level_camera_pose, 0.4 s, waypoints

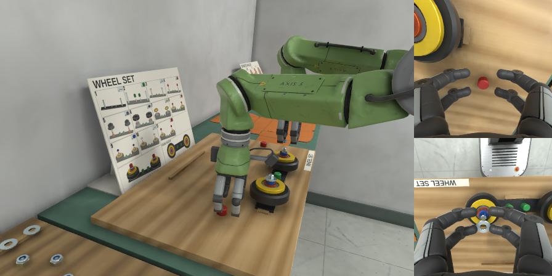R 254 275 782, 6 100 -3, -40 0 -92, 16, tips 18 -16 130, 18 16 131, -18 18 132, -18 -18 131. L 66 346 543, 0 100 0, -24 0 -97, 42, tips 18 29 131, 18 -29 131, -18 -29 130, -18 29 130. Base. Camera 387, 1 33 94, 100 -4 0
R564569445506600497460500408016t500500500i500500500m500500500r500500500 L517586386500600500476500403042t500500500i500500500m500500500r500500500 B500500500

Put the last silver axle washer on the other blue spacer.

R564569445506600497460500409016m500490494r500510495 L516586386500600500476500403042
